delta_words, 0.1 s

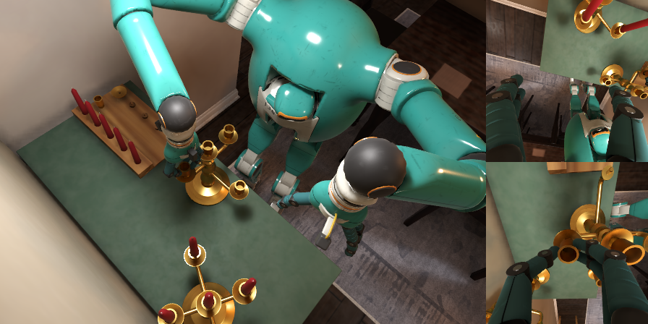R -81 760 383, -1 100 1, 66 0 75, 20, tips 0 -19 146, 12 17 147, -12 19 147. L 195 572 182, 0 100 0, -85 0 52, 126, tips 0 75 145, 12 -74 147, -12 -74 147. Base. Camera 1014, 9 88 47, 100 -10 0

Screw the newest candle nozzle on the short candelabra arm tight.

R right 1 up 1 near 1 cw 27 close 15t500512496i500490497m500488496 L right 0 B500500500
